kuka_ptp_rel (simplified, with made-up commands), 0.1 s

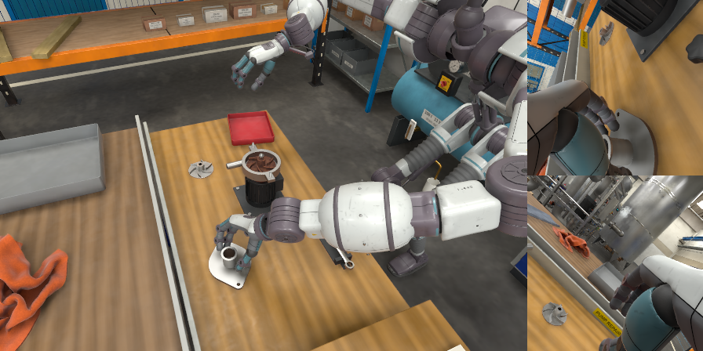R joints 145 74 -115 130 30 -52 67, 727 -299 958, 45 -8 -89, 88 21 43, 46, tips 21 25 153, 30 91 154, 5 91 155. L joints 121 41 -108 75 110 -27 -65, 949 204 737, 46 11 -88, -22 98 0, 59, tips 22 -18 153, 30 -98 154, 5 -98 154. Torso joints 318. Base. Camera 1071 723 1528, -27 -68 -68, -93 36 2

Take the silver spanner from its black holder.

R: GRIP(46.5)
L: PTP_REL {A1 0.90, A2 0.36, A3 0.21, A4 0.67, A5 -0.46, A6 -0.82, A7 0.90}
L: GRIP(59.0)
